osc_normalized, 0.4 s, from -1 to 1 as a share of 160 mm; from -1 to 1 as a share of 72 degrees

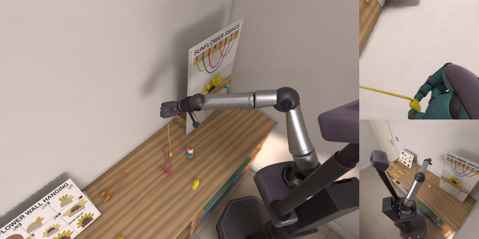R 495 559 1232, 66 13 -74, -19 98 0, 5, tips 15 33 124, 16 61 125, 6 44 68, -10 41 60, -21 40 55. Base. Camera -227 632 2096, 60 -12 -79, -20 -98 -1

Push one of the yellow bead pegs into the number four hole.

[0.000, 0.000, 0.000, 0.000, 0.000, 0.000, 0.98, 0.000, 0.000, 0.000, 0.000, 0.000, 0.000, 0.000, 0.000, 0.000, 0.000, 0.000, 0.000, 0.000, 0.000, 0.000, 0.000, 0.000, 0.000]
